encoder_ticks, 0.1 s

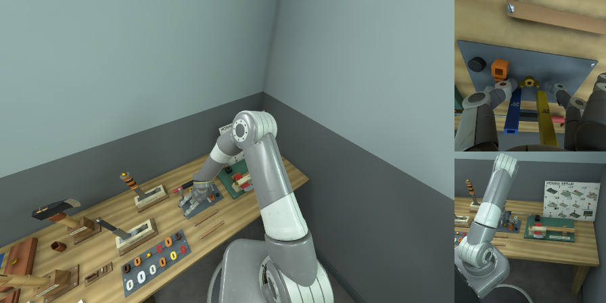R joints -19 52 28 116 -84 21 -28, 430 367 32, 13 17 -98, -70 71 3, 50, tips 0 -38 176, 30 125 157, 0 36 178, -30 124 157. Torso joints 807. Base. Camera 19 165 916, 68 7 -73, 10 -99 0
1826,2637,2361,3366,1089,2282,1731,50,0,-38,176,30,125,157,0,36,178,-30,124,157,807,0,0,2048

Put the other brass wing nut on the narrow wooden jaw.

1827,2637,2361,3366,1089,2281,1732,41,0,-33,176,30,125,157,0,31,178,-30,124,157,807,0,0,2048
